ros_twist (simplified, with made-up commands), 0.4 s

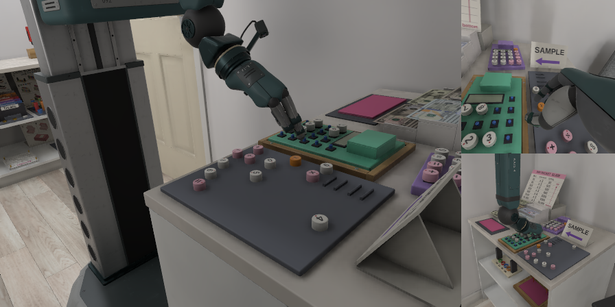R 534 90 839, 23 45 -86, 89 -45 0, 14, tips 15 26 124, 15 68 125, 6 43 74. Camera 880 -347 1041, -70 59 -40, 67 74 -7

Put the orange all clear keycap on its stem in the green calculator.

twist: {linear: {x: 0.016, y: -0.035, z: -0.025}, angular: {x: 0.01, y: 0.00, z: -0.06}}
gripper: {position: 0.014}
thumb: {thumb_x: 0.000, thumb_y: 0.000, thumb_z: 0.000}
index: {index_x: 0.000, index_y: 0.000, index_z: 0.000}
middle: {middle_x: 0.000, middle_y: 0.000, middle_z: 0.000}
